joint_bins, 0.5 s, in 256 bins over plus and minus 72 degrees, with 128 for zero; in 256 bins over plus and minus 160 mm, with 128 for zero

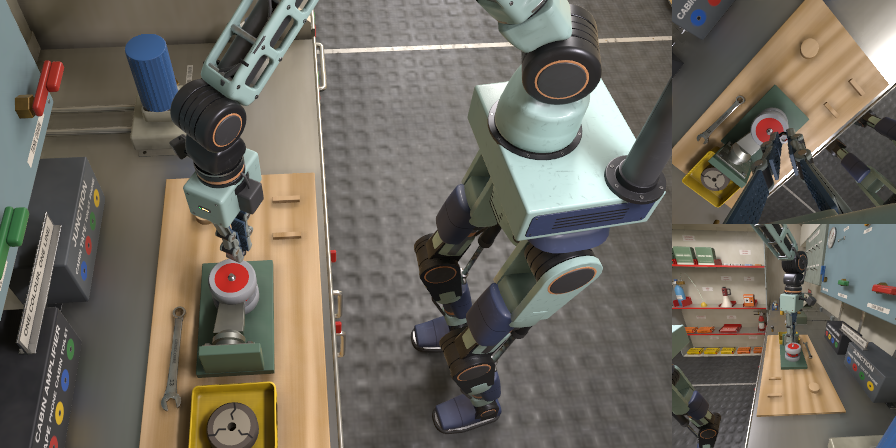R joints 18 40 42 99 -32 54 -107, 525 109 148, -1 0 -100, -59 -81 0, 12. Torso joints 437. Base. Camera 480 681 1010, -10 -56 -82, -98 18 0

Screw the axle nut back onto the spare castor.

129 141 139 120 113 135 71 0 128 128 128 128
